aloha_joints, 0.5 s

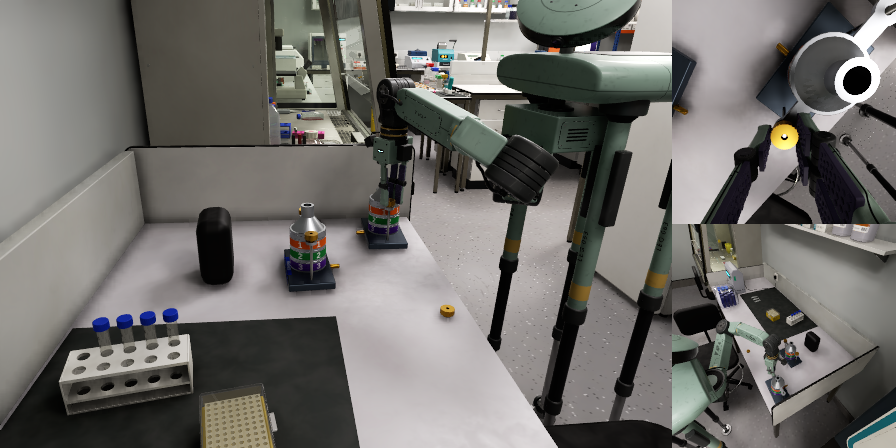R joints -58 107 60 128 58 102 -14, 538 -61 937, 0 0 -100, -89 -45 0, 25. Torso joints 554. Base. Camera 957 966 1312, -25 -89 -38, -97 26 1
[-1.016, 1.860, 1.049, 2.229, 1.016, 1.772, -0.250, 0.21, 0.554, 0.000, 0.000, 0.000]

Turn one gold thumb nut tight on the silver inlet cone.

[-0.997, 1.833, 1.037, 2.231, 1.027, 1.803, 0.841, 0.14, 0.553, 0.000, 0.000, 0.000]
